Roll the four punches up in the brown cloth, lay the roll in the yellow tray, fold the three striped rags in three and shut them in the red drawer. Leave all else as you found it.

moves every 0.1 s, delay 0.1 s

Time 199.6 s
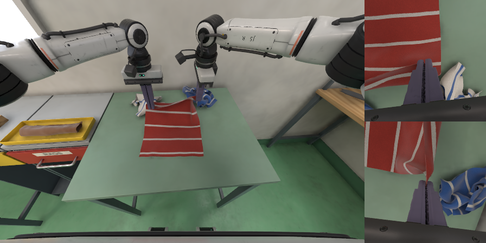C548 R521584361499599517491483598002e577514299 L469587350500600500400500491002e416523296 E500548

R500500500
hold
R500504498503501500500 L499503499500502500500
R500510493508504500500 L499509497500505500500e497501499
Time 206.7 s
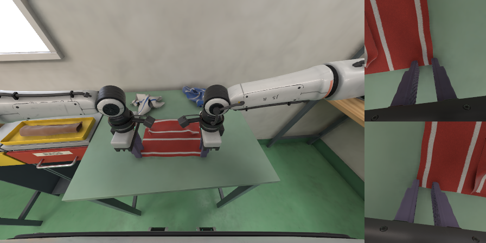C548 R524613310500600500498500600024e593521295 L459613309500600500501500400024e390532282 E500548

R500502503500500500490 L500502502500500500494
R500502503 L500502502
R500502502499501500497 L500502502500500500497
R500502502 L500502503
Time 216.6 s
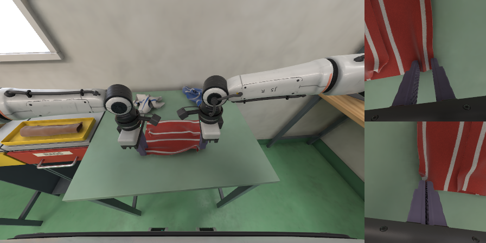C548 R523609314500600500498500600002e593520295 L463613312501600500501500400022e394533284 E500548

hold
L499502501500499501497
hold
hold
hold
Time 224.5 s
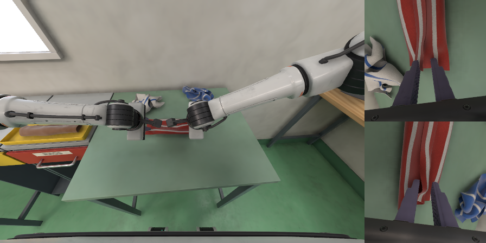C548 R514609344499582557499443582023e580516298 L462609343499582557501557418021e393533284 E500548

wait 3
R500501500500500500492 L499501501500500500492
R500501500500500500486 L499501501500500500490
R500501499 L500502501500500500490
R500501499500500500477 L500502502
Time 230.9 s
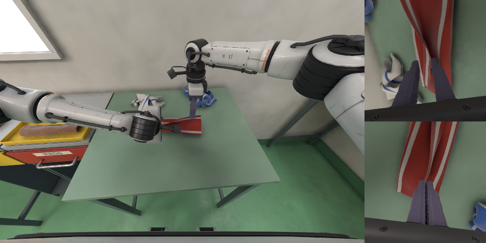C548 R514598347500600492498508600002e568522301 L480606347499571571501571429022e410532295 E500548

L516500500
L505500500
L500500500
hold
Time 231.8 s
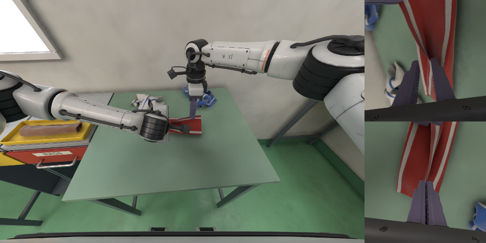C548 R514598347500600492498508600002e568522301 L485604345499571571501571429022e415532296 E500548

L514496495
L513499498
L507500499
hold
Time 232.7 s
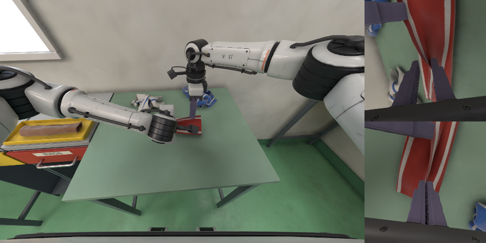C548 R514599347500600492498508600002e568522301 L490604344499571570501570429022e419532298 E500548

L500511510496500500500
L499507508495500500500
L493504505493500500500
L486501502491500500497
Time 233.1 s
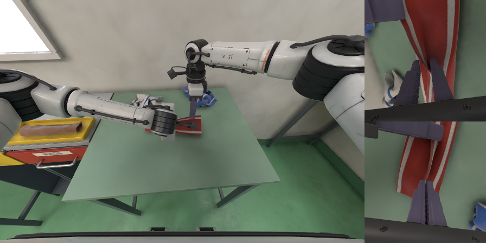C548 R514599347500600492498508600002e568522301 L489607347499577564501564423019e418533298 E500548

L483500501493500499500e484491494
L483500501495500499500
L483501501
L483500502499500500500
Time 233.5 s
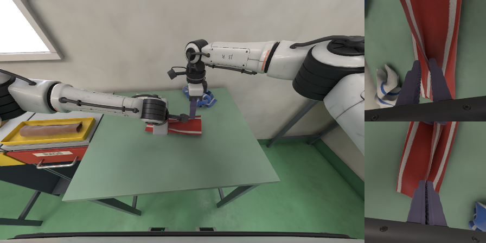C548 R514599347500600492498508600002e568522301 L481608348500582558502558418016e411531295 E500548

L483500503
L483500503
L484500504
L484500504
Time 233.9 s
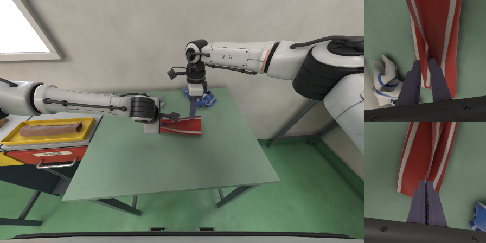C548 R514599347500600492498508600002e568522301 L474608349500582558502558418016e405530292 E500548

L485500504
L485500503
L486500503
L488500503
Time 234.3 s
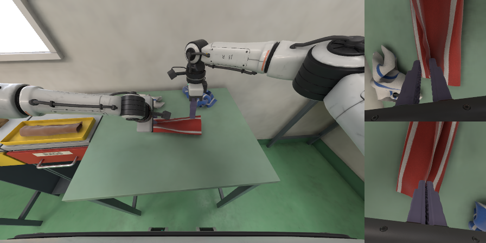C548 R514599347500600492498508600002e568522301 L467607351500582558502558418016e400530289 E500548

L493500502
hold
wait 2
L500501500499500501494
L500502501499500501491
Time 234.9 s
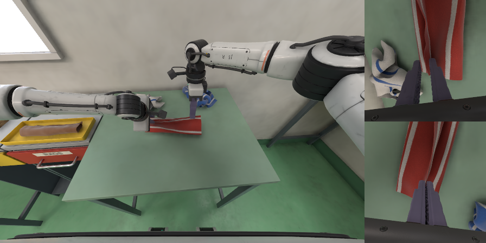C548 R514599347500600492498508600002e568522301 L466608351499582558502558418016e399530288 E500548

L500502501500500500500
L500503501500500500495
L500503501
L500503501
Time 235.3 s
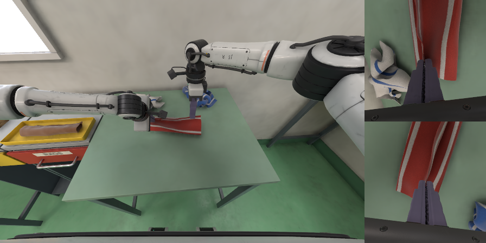C548 R514599347500600492498508600002e568522301 L466609352499582557501557418002e399531288 E500548

hold
hold
hold
hold
L500497501495500500500
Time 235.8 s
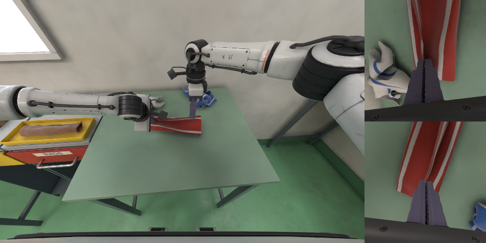C548 R514599347500600492498508600002e568522301 L466609352499582557501557418002e399531288 E500548

L499493501489500500500
L500491501485500499500
L500491501484500499500
L500491501484500500500e513491507
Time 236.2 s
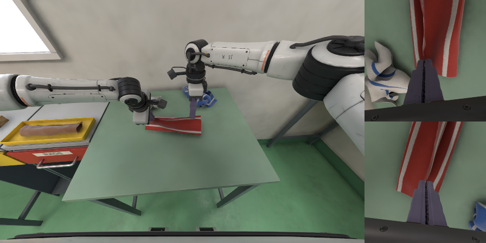C548 R514599347500600492498508600002e568522301 L465606352500592539502539408002e402527290 E500548

L500492501484500500500e516490508
L501491502484500500500e518495509
L500491502484500500500
L500492501484500500500
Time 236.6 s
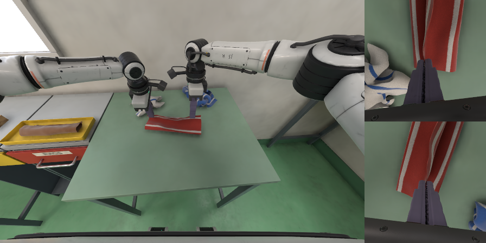C548 R514598347500600492498508600002e568522301 L465601353500599515502515401002e409524294 E500548

L500493501485500500500
L500494501486500500500
L500494501487500500500
hold
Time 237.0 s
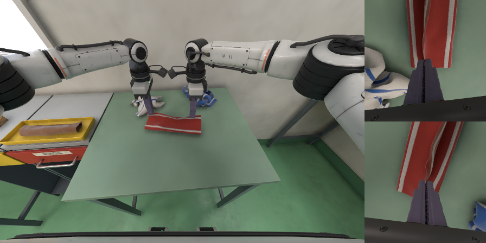C548 R514598347500600492498508600002e568522301 L466598354501600493501493400002e420526298 E500548

L500499501498500500500
hold
hold
hold
hold
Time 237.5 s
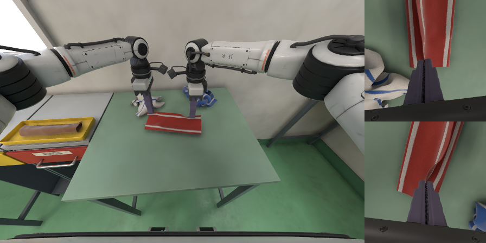C548 R514598347500600492498508600002e568522301 L466598354501600491501491400002e422526298 E500548

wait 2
R500502503499502500500 L500502502499502500500
R500504506498504500500 L500505505499504500500
R499506507497505500500 L500507506499505501500
R500506507497505500500 L500507506498505501500
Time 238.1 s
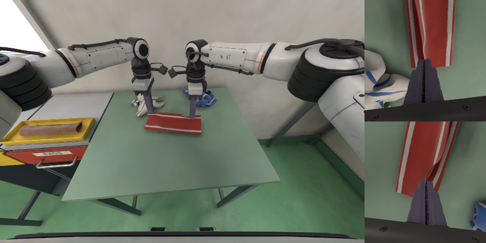C548 R514600349499599489503511599002e565524301 L466600355500599490496490401002e425528299 E500548

R500507506498504500500 L500508505498505500500
R500509505498504500500 L501510504498504500500
R500511504497503500500 L501511504499503500500
R501512503497502500500 L500512504499502501500
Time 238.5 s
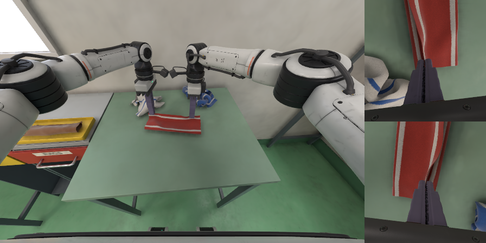C548 R514604351498599484509516598002e559528302 L466604357499599487490487401002e430531301 E500548

R500512502498502500500 L500513503498502501500
R500512502498501500512 L500511502498501500512
R501507505 L501507505
R501502507499500500526 L501502508500500500526
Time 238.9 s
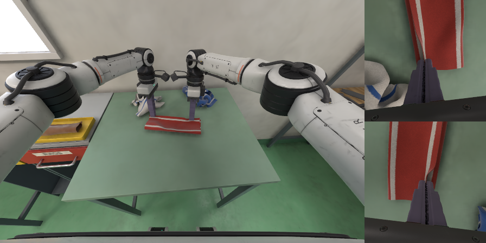C548 R514608353498598481511519598002e554533302 L466609359499599484489484402005e436534301 E500548

R501500509 L501500509
R500500508 L501500508
R500501505
hold
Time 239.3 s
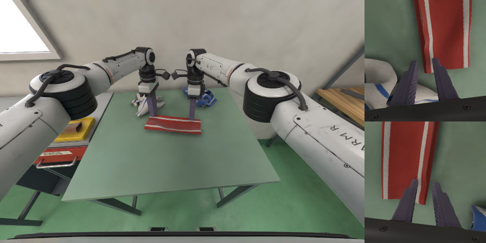C548 R515608356498598481511520597028e545536300 L466608362499599484489484402028e444536302 E500548

hold
hold
R501496501504501501500 L500494497502500500497
R501491497506501502495 L501489493504500500492
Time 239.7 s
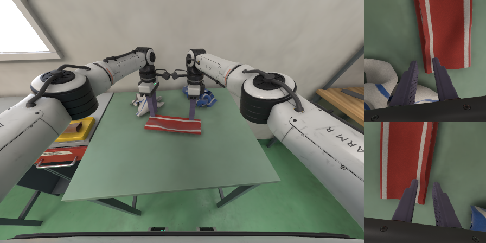C548 R515608356498599483511517598028e550534301 L466608361498599485489485402028e440535301 E500548

R502489492507500504500 L502489489505500499500
R501492490507500505490e547479499 L503493487505500499483e468486495
R502495489507501506500 L503497485505500499500
R501497488506501507481 L505500483505500499494
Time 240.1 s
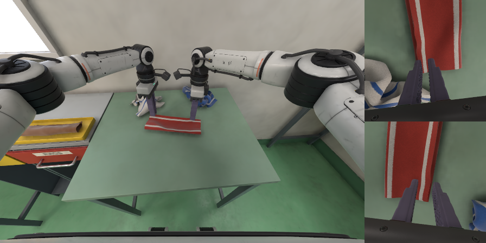C548 R515605352491599494511507599018e571525301 L467605356499600494489494401011e425529299 E500548

R501500486505500508500 L506503483505500499500
R501503484504500508492 L506505484504500499495
R502505486504501508500 L504508489502500499500
R501506489503501508500 L502510495
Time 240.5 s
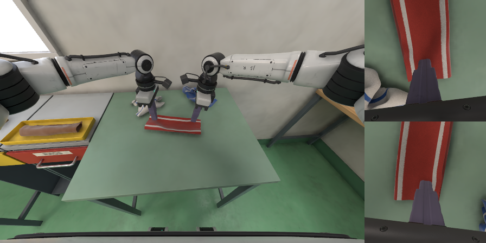C548 R516606346479598502511500599000e587524298 L470607350500600500489500401000e417528297 E500548

R500513493501500507500 L500514499
R500519497500499506500 L500516500
R501514498 L500511499
R500504499500500501500
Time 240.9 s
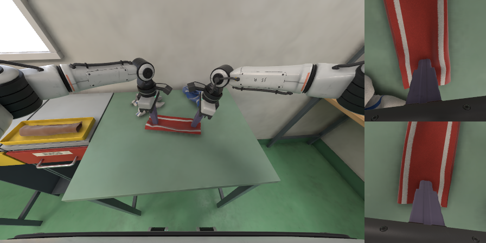C548 R516611344471596503511500599000e592528296 L470612349500600500489500401000e417531297 E500548

hold
R500502500
hold
L499501500
R493501496 L493501495
R485501492500499500500 L485501489500499500500e482496493
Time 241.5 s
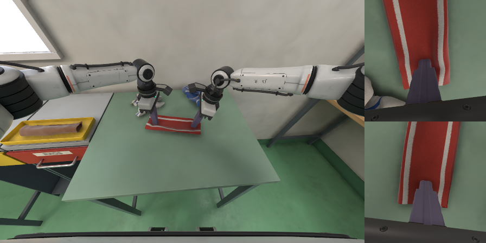C548 R516611344471596504511500599000e592528296 L469612349500600500489500401000e415531297 E500548

R479501488500498500500 L479501486500498500500e477494490
R477502487500497500500 L476501484500498500500
R476501486 L474501483499498500500
R474501485499498500500 L474501483499497500500
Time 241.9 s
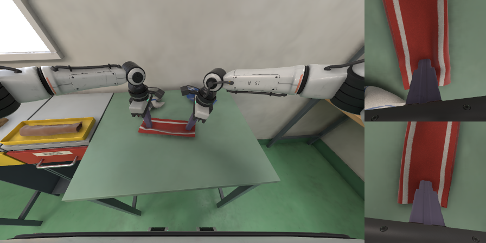C548 R507611339471596503508499600000e587527298 L460612342500600501491501400000e404529291 E500548

R483501490 L483501488
R494501497500499500500 L494501495
hold
hold
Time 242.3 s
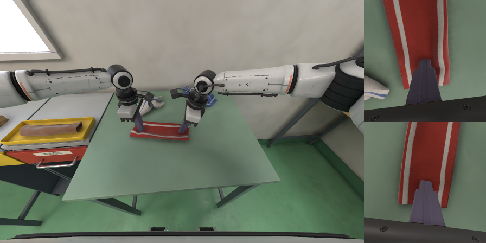C548 R501611335471596502506500600000e584527299 L454612338500600500494500400000e400529289 E500548

R487501493500499500500 L487501491500499500500
R474501486500498500500 L474501482500498500500
R467501482500497500500e477497505 L467501479500497500500
R467501482500497500500e474497505 L467501479499497500500
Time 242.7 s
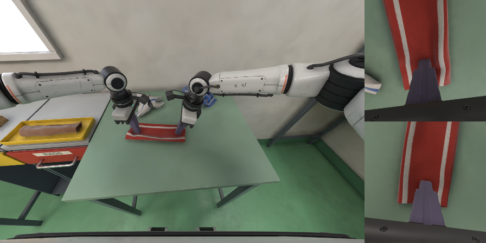C548 R494611331471596502504500600000e578527301 L447612333500600501496501400000e391529282 E500548

R468501483500497500500e474499504 L468501478499497500500
R467501483500497500500e474501503 L467501477500497500500
R467501482500497500500e474501502 L466501477500497500500
R467501482499497500500e473501501 L467501478499498500500
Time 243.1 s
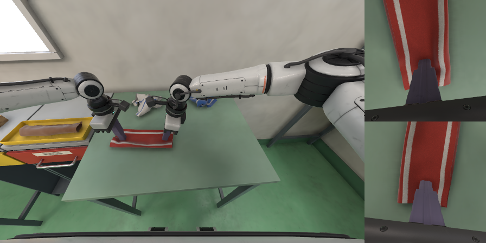C548 R479611324471596500499500600000e566526302 L433612323501600501501501400000e379529269 E500548

R468501483500497501500 L468501478499498501500
R469501483500497501500 L468501479499497501500
R470501484 L469501480499497500500
R471501485500498500500 L471501481499497500500
